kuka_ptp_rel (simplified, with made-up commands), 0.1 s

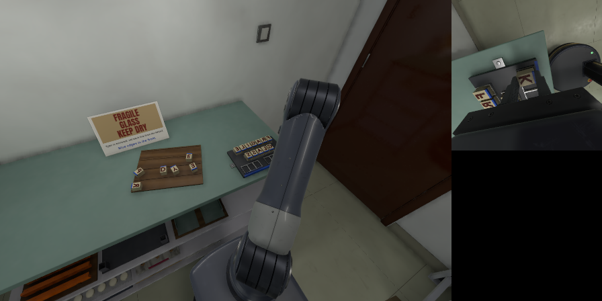R joints 49 49 70 0 60 -139, 412 -406 899, 0 -1 -100, -100 0 0, 34. Torso joints 496. Base. Head -26 47. Camera 12 116 1522, 61 -30 -73, -45 -90 0

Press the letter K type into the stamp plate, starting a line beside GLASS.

PTP_REL {A1 -0.03, A2 0.53, A3 0.19, A4 0.00, A5 -0.71, A6 0.04}
GRIP(24.1)
